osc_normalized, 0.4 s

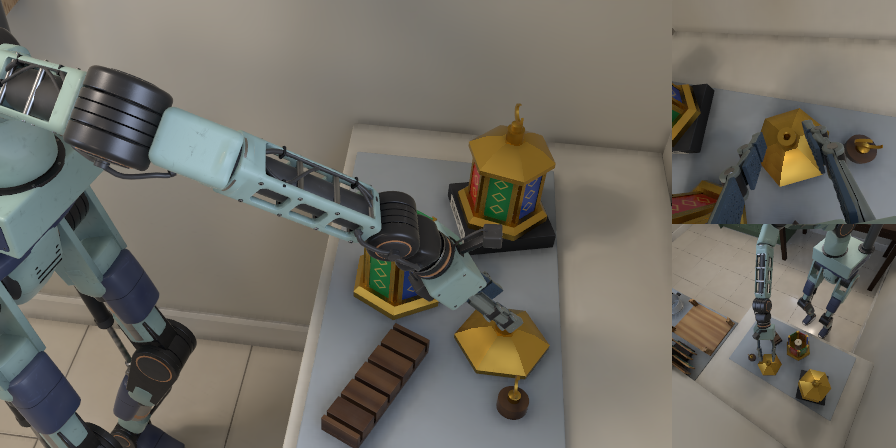R 735 146 111, 47 43 -77, 67 -74 0, 52. Base. Camera 836 -681 1073, -28 65 -71, 92 40 0

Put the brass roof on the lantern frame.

[0.054, 0.044, -0.179, 0.001, 0.002, -0.011, 0.24, 0.000, 0.000, 0.000]
